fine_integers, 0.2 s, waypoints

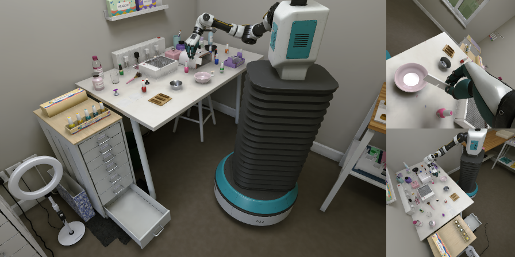R 474 -393 883, 9 6 -99, 48 87 10, 0, tips 15 39 125, 23 53 125, 6 55 125, -10 42 56, -22 42 51. Base. Camera 379 1083 1456, 4 -78 -62, -100 -6 1
47449,-39318,88310,7674,29651,1239,0,1471,3932,12468,2349,5334,12547,628,5489,12518,-992,4230,5597,-2188,4207,5120,0,0,0

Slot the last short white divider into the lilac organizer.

44286,-44572,88324,7643,29656,1288,0,1599,4984,12089,2227,4794,12341,594,5057,12321,-1006,4187,5641,-2153,4206,5116,3,1,-1
